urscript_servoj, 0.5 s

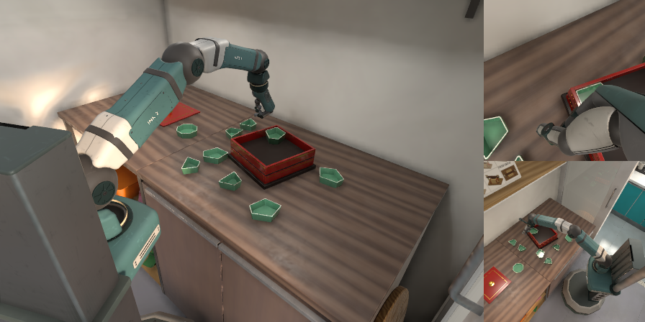R joints 19 55 53 59 84, 745 -198 124, 31 53 -79, -6 -82 -57, 0, tips 42 45 121, 18 49 122, 5 40 64. Torso joints 543. Base. Camera -333 -409 640, 81 20 -56, 25 -97 1
servoj([0.3305, 0.9648, 0.9215, 1.0298, 1.4738])
rq_move(255)
set_thumb([0.042, 0.045, 0.121])
set_index([0.018, 0.049, 0.122])
set_middle([0.005, 0.040, 0.064])
set_torso([0.543])
set_base([0.000, 0.000, 0.0000])

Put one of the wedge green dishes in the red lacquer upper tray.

servoj([0.2191, 1.2069, 0.6414, 0.9750, 1.6520])
set_thumb([0.041, 0.045, 0.121])
set_index([0.018, 0.048, 0.122])
